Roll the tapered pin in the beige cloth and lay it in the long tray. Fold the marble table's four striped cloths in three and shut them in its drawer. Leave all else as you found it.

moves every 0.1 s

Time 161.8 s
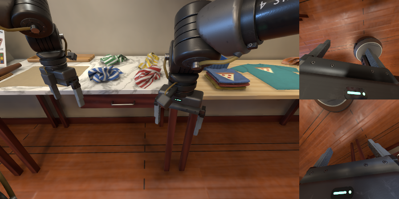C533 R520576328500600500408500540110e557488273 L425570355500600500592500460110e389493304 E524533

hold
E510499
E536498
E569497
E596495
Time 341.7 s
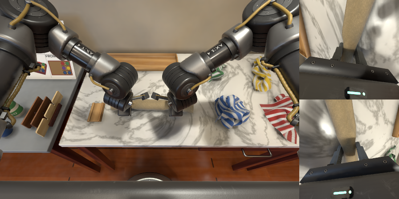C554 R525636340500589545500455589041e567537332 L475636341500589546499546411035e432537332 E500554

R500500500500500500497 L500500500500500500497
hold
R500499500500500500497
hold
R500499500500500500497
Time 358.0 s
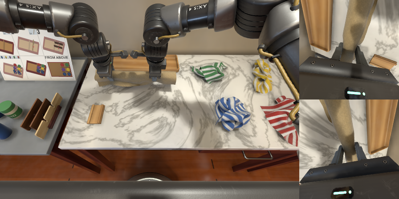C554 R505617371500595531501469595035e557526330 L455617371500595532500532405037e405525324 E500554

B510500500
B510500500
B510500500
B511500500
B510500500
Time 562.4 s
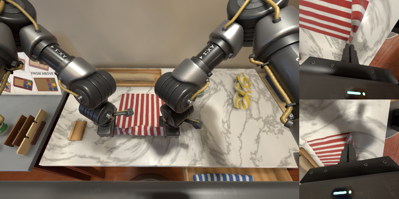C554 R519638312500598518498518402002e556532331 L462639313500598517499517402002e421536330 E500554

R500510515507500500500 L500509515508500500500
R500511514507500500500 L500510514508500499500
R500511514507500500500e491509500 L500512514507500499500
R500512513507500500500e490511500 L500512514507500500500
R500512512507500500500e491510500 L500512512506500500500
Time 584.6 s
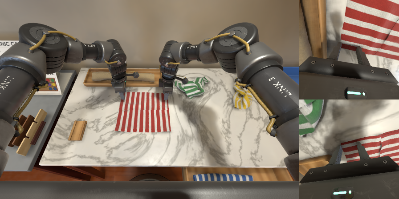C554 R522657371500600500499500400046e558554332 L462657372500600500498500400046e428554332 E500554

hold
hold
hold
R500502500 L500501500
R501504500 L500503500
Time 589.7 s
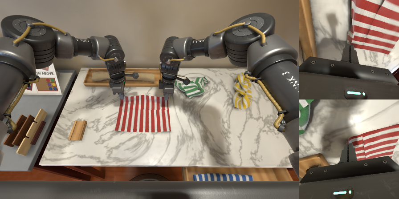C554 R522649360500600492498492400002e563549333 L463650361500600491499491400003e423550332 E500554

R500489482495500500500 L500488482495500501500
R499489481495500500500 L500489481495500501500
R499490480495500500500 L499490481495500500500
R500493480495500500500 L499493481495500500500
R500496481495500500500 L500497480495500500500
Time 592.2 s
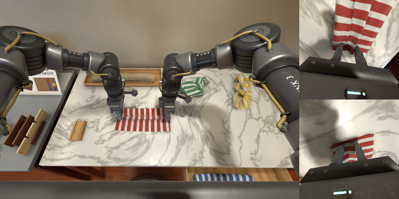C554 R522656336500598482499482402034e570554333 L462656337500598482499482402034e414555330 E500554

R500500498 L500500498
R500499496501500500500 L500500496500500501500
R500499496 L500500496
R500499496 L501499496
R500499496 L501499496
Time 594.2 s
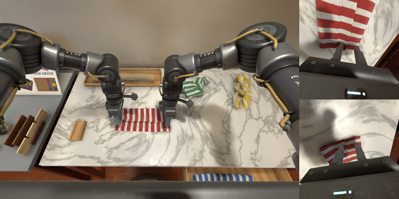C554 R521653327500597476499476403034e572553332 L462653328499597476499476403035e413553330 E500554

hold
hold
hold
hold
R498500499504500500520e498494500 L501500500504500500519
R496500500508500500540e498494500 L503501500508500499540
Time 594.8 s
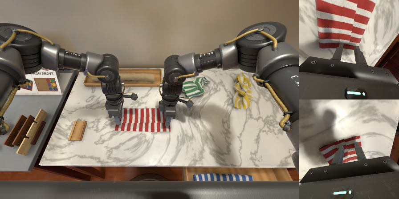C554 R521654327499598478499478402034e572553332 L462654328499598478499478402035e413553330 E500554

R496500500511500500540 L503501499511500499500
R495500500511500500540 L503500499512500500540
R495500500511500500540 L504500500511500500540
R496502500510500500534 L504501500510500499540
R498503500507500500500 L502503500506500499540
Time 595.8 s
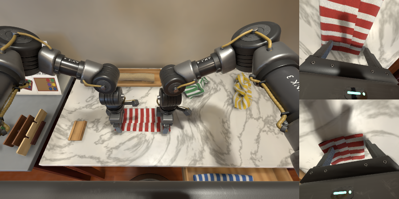C554 R518656327500600500498500400096e569553333 L464656328500600500499500400096e412555329 E500554

R500503498 L500504498
R500501497 L500501497
R500501497 L500500496
R500500496 L500500496
R500500496 L500500496
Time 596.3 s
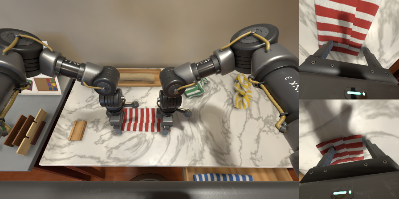C554 R518657326500600500499500400096e569554333 L464657327500600500499500400096e412556329 E500554

R500500496 L500500496
R500500495 L500500496
R500500495 L500500496
R500500496 L500500496
R500500496 L500500496
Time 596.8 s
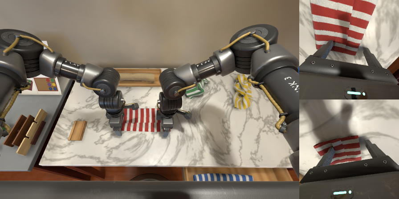C554 R518657324499600500499500400096e569555333 L464657325500600500498500400096e412556329 E500554

R500500496 L500499496
R500500496 L500499496
L500500497
hold
hold
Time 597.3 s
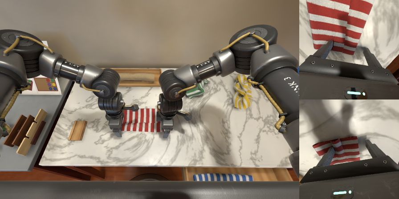C554 R518657322499600500498500400096e569555333 L464657323500600500499500400096e412557329 E500554

hold
hold
R500499499500500499500 L500499498
L500499497
L500500496
R499500500 L500500496
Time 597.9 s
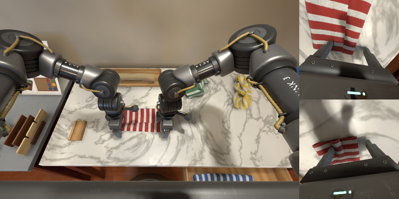C554 R518657322500600500499500400096e568555333 L464657322500600500498500400096e412557329 E500554

L500500496
R500500499 L500500496
R500500497 L500500496
R500499497 L500499496
R500499497 L500499496
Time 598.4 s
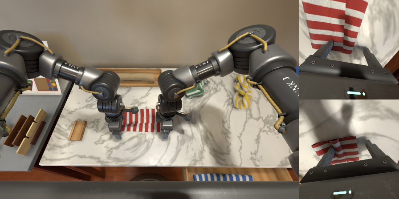C554 R518657321500600500499500400096e568555333 L464657320500600500498500400096e412557329 E500554

R500499497 L500499496
R500499496 L500498496
R500498496 L500498496
R500498496 L500498496
R500498496 L500498497
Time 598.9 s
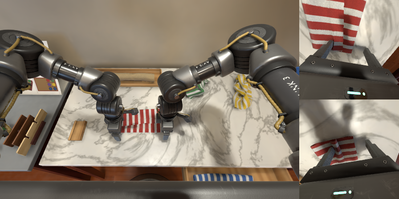C554 R518656320500600500499500400096e568555333 L464656318500600500498500400096e412557329 E500554

R500498497 L500498497
R500498497 L500498497
R500498496 L500498496
R500498496 L500498496
R500498496 L500498496
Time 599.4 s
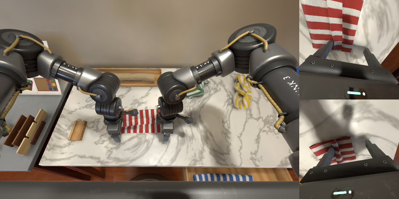C554 R518655318500600500499500400096e568554333 L464655316500600500498500400096e412556329 E500554

R500498496 L500498496e503495501
R499498496 L500498496e503495501
R500498496 L500498495
R500499496 L500499495499500500500
R500499496 L500499496
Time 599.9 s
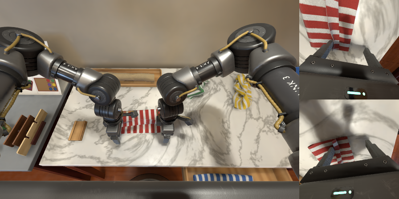C554 R518655316500600500499500400096e567554333 L464655314500600500498500400096e413555330 E500554

L500499498
hold
hold
hold
R500499499
R500498498 L500499498
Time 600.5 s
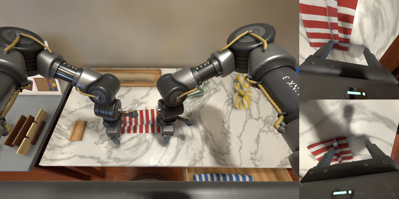C554 R518655315500600500498500400096e567554333 L464655314500600499499499400096e413555330 E500554

R500498497 L500498496
R500498496 L500497496
R500497495 L500497496501500501500
R499497496 L500498496
R499498496e495496500 L500499495
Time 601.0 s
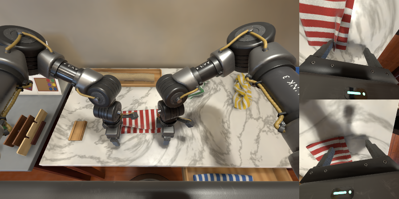C554 R518653313500600500498500400096e566553333 L464653311499600500499500400096e415554330 E500554

R500499495 L500499495
R500499494 L500499494
R500500494 L500500494
R500501494 L500501493
R501501494 L500501493
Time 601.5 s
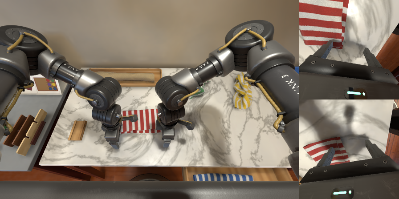C554 R518653310500600500498500400096e565552333 L464653308499600500499500400096e416555330 E500554

R500501494 L500501494
R500501495 L500501494
R500502496 L500502495
R500503496 L500503496
R500504497 L500504497
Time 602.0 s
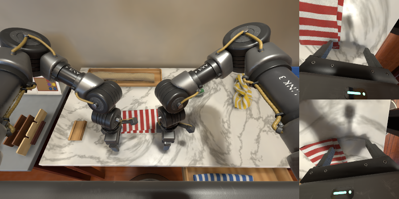C554 R518654308500600500498500400096e564554333 L464654306499600500499500400096e417556330 E500554

R500505498 L500505497
R500505498 L500505498
R500505498 L500505498
R500504498 L500504497
hold
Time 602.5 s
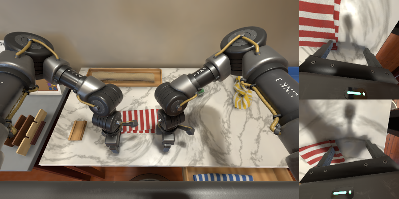C554 R518656307500600500499500400096e563556332 L464656305499600500499500400096e417559330 E500554

R500501499
L500500500
R500500500
R500499501500499500495 L500500500500500500495
R500496502 L500496502
R500492504501499500500 L500492504500499499500
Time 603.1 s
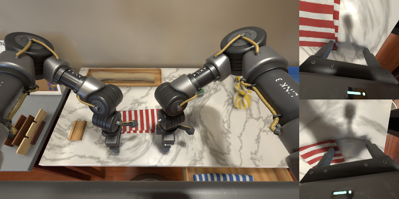C554 R518656307500600500499500400092e564556332 L464656305499600500499500400091e417558330 E500554

R501490505501499501496 L500490505500499499496
R501491506500499501496 L500491506500499500500
R501494510501498500496 L501494510501498500496
R502497515502498500496 L502497514501498500500
R502498518502498500496 L501499517502498500496
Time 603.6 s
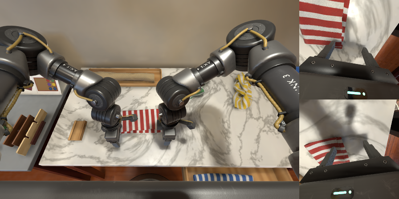C554 R518652311500600502502502400083e566552333 L464652308500600501501501400083e415555330 E500554

R501499519502498500496 L501499518502498500500
R501499518502498500496 L501499517502498500496
R502500517502498500496e504495500 L501500516502498500500
R502503513502498500496 L501503512502498500496
R501506508501499500496 L500506507
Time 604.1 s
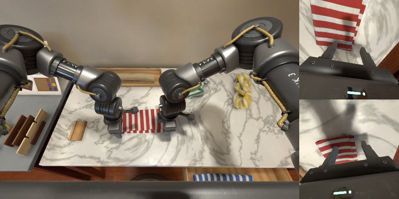C554 R519653321500600505506505400072e568551333 L465653318500600504505504400071e414554330 E500554

R500508503501500500496 L500508503501500500496
R500509501501500500496 L500509501
R500506500500500500497 L500506500
R500502500
hold
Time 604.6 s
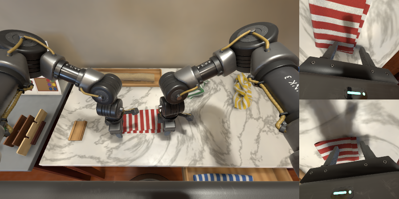C554 R519656322500600506506506400065e568554333 L465656319500600505505505400067e414557330 E500554

hold
R500501500 L500501500500500500497
R500503500 L500503500500500500497
R500504500 L500504500
R500504500 L500504500
R500503500 L500503500
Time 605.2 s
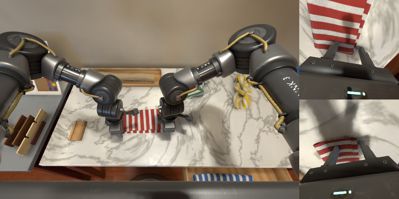C554 R519658322500600506506506400065e568555332 L465658319500600505505505400064e414558330 E500554

R500503500 L500502500
L500501500
R501502499 L500502500
R501502500
R500502500 L500501500
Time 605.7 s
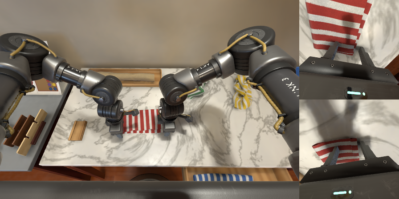C554 R519659322500600505506505400066e568556333 L465658319500600505505505400064e414559330 E500554

R500502500 L500502500
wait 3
R500502501500500500495 L500501501500500500497
R500501502
R500501503 L500501503500500500496
R500501503501500500496 L500501503500500500495
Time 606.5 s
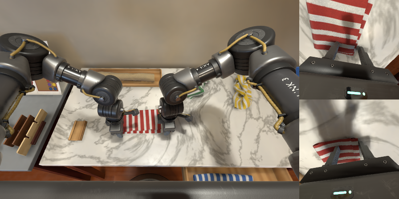C554 R519659322500600505506505400061e568556333 L465659319500600505505505400060e414559330 E500554

R500501503 L500501504
R500501503500500500496 L500501503500500500496
R500501504 L499501503
R500501504500500500496 L499501503500500500496
R500501504 L500501503
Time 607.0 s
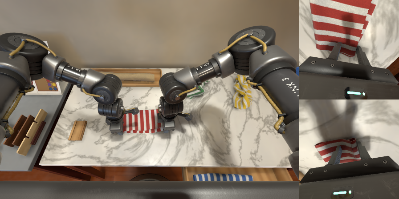C554 R519659324500600506506506400049e568556333 L465659321500600505505505400048e414559330 E500554

R499501503500500500496 L500501503500500500496
R499502503 L500501503
R500501502500500500496 L500501503499500500496
R500501503 L500501503
R500502503499500500496 L500502503500500499496
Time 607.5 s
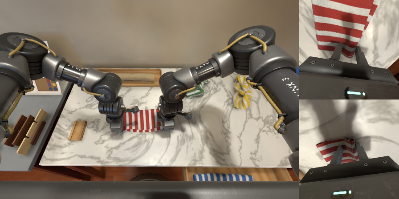C554 R519659325500600506506506400041e568556333 L465658322499600505505505400040e414559330 E500554

R500501503 L500501503
R500501502500500501496 L500501502500499500496
R500502503 L500502503
R500502503499500500496 L500501503499500500496
R500502503 L499501503
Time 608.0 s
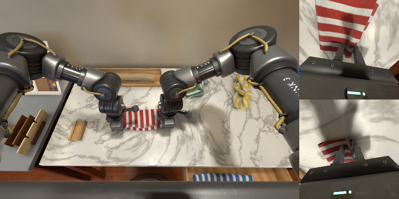C554 R519659327499600506506506400028e569556333 L464658324500600505505505400027e413558330 E500554

R499501502500500500496 L499502503500500500496
R500501503 L500501503
R500502503500500500496 L500501503500500500496
R500502503 L500502503
R499502503499500500496 L500501503499500500496
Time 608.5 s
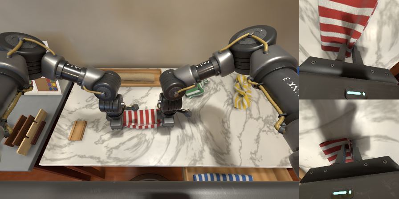C554 R519658328500600506506506400020e569555333 L464658325500600506505506400020e413558330 E500554

R499501504 L500501504
R499501505500500500496 L500502506500500500496
R500502505 L500501505
R500502502500500501497 L500501503500500499497
hold
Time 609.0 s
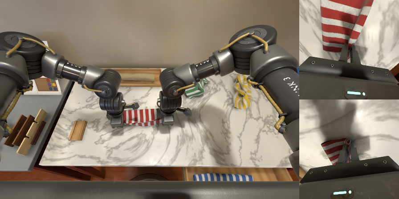C554 R519658330500600506506506400011e569555333 L464658327499600505505505400010e412558329 E500554

R500502500499500500497 L500502500500500500497
hold
R500501501500500500497
hold
L500501500499500500497
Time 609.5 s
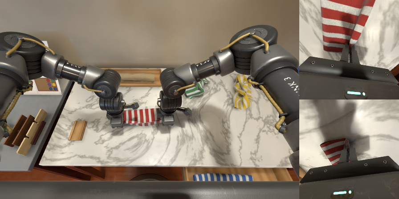C554 R519658330500600506506506400004e569555333 L464658327500600506505506400005e412558329 E500554

hold
hold
R499501500500500500505 L500502499500500500505
hold
hold
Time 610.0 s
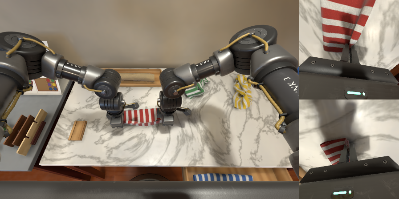C554 R519658330500600506506506400005e569555333 L464658327499600505505505400005e413558329 E500554

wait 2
R500496502499500500500 L500496502
R500491505498501500500 L499491505499500499500
R500485508498501500500 L499485509498500499500
R499480509498501500500 L500481510498501500500
R500478509498501500500 L500478510498501500500
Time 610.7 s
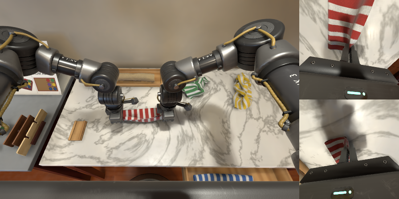C554 R519653332500600504505504400005e570551333 L464653330500600503505503400005e411553329 E500554

R500479509498501500500 L500479510498501500500
R500479509498501500500 L499479510498500500500
R500478508498501500500 L499479509498500500500
R500477507 L499477508
R500477505499500500500e500479498 L499476506499501500500
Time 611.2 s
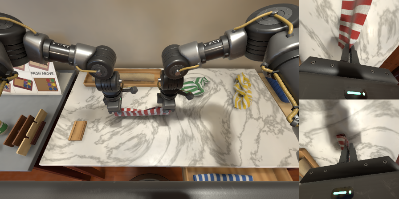C554 R519641337500600500503500400005e572543332 L464641335501600500504500400005e409545329 E500554

R500475503e500478498 L500474504e500478498
R500473501499501500500 L500473503500501500500
R500473501 L500473503
R501476501 L500476502
R500478501 L500479502
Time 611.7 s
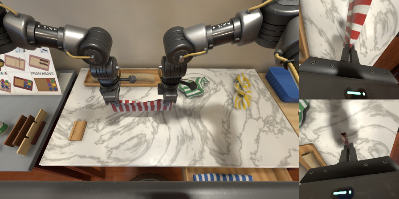C554 R519628338499600499503499400005e573532331 L463628337501600500503500400005e408535327 E500554

R500484501500501499500 L500484501500501500500
R500492500 L500492500
L500497501
R500500500
hold
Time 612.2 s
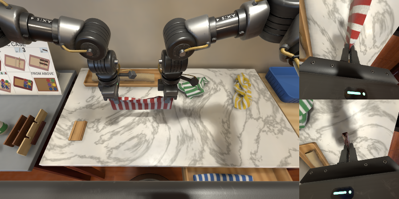C554 R519624338500600499502499400005e573529330 L464623337501600500502500400005e408532327 E500554

hold
hold
hold
hold
hold
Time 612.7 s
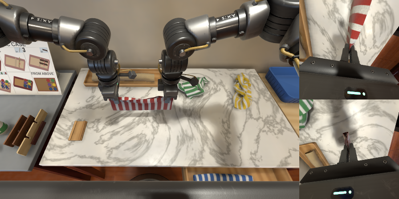C554 R519624338500600499502499400005e573529330 L464623337501600500502500400005e408532327 E500554

hold
hold
hold
hold
B498500495
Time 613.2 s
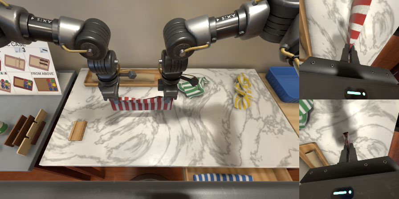C554 R519624338500600499502499400005e573529330 L464624337501600500502500400005e408532327 E500554

B495500487
B492500476
B489500467
R502499499 L502499499 B486501457
B483501448
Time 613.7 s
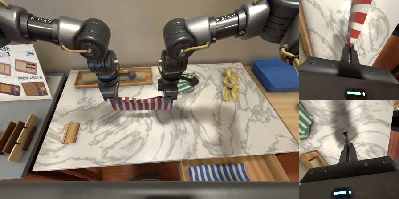C554 R519624338500600499502499400005e574529330 L464624337501600500502500400005e408532327 E500554

B480501442
R501500499 L501499499 B478501437
B476502430
B474502425
R501499499 L501500500 B472502421
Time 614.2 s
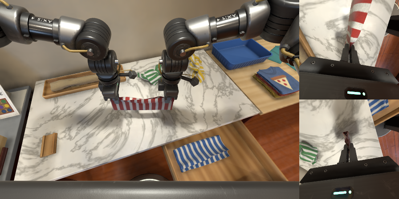C554 R519624338500600499502499400005e574529330 L464624337501600500502500400005e408532326 E500554

B473502421
R500499499 B472502418
B472502418
B472502420
B473502422
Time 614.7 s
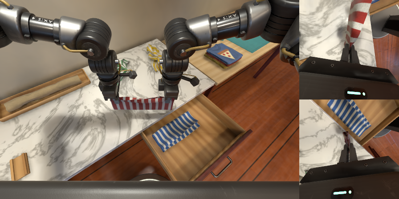C554 R519623338500600499502499400005e574529330 L464624337500600500502500400005e408532327 E500554

B474502426
B476502430
R499500500 B478502436
B481501445
L499500500 B484501453
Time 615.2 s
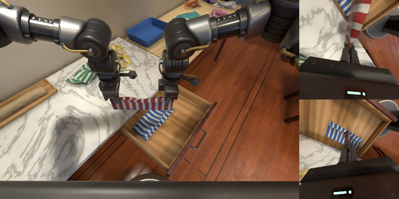C554 R519623338500600500502500400005e573529331 L464623337500600500502500400005e408532327 E500554

R498500501 B486501459
L498500500 B489501468
R499500500 B492501478
B496501488
R498500501500500500500 L498501500
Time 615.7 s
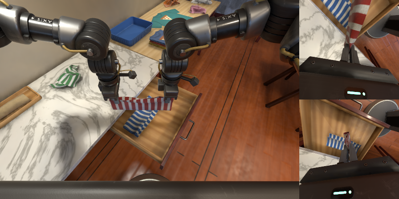C554 R519623338500600500502500400005e573529331 L464623337500600500502500400005e408532327 E500554

hold
hold
hold
hold
hold
